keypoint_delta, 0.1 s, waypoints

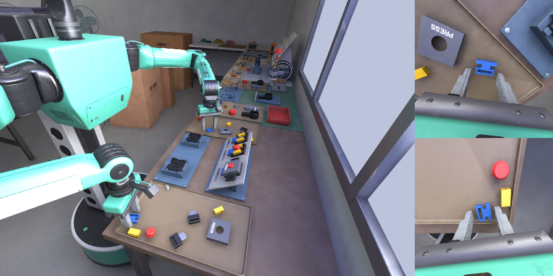R -207 499 314, 0 100 0, -12 0 -99, 41. L 22 502 828, 0 100 -1, -96 0 -27, 48. Base. Camera 521, 2 57 82, 100 -3 0

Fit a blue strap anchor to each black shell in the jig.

R500501500500500501500500501 L499502500502501499502501499 B500500501
